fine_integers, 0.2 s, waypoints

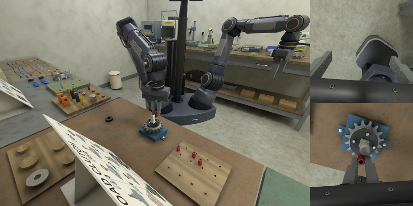R 346 -218 103, 0 0 -100, -46 -89 0, 13. L 272 420 221, 0 0 -100, 48 -88 0, 110. Base. Camera 893 -303 464, -86 13 -49, 15 99 -1
34606,-21775,10310,30529,-7384,-12,1296,27169,41976,22132,-30411,-7786,-57,11000,0,0,0

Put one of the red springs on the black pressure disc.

34661,-21648,10170,30581,-7251,98,853,27189,41972,22129,-30407,-7786,-62,11000,0,0,3
